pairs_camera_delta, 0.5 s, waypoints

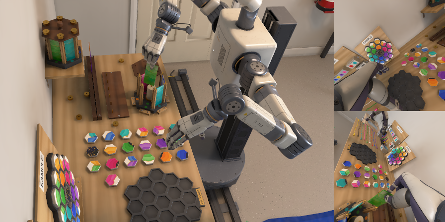R -60 -188 1412, -24 71 66, -33 58 -75, 0, tips 15 40 124, 16 54 125, 7 45 63, -10 43 56, -22 42 50. L 63 92 1129, -11 66 74, 97 -9 22, 96, tips 15 12 123, 21 -106 124, 4 -106 125, -13 -107 122, -28 -104 102. Base. Camera 1197, 11 -66 -74

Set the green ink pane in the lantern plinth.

R: position x=-3 y=+11 z=+9 thumb thumb_x=+1 thumb_y=+9 thumb_z=-3 index index_x=+2 index_y=-8 index_z=-3 middle middle_x=+0 middle_y=+0 middle_z=+0 ring ring_x=+0 ring_y=-1 ring_z=+0 little little_x=+1 little_y=-1 little_z=+1 | L: position x=+0 y=+0 z=+0 | base forward=+0 left=+0 turn_left=+0.0
